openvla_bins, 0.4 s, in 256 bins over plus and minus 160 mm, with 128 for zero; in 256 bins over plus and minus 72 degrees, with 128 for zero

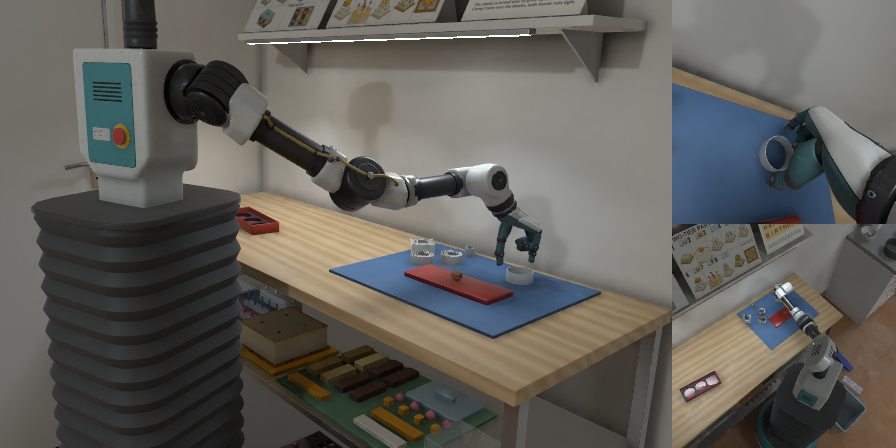R 430 83 1491, -2 97 24, 95 -6 31, 48, tips 15 4 124, 15 90 126, 7 43 74, -10 40 65, -22 39 60. Base. Camera 500, 1 -97 -25

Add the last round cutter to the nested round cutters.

132 132 125 127 125 127 129 128 128 128 128 128 128 128 128 128 128 128 128 128 128 128 128 128 128
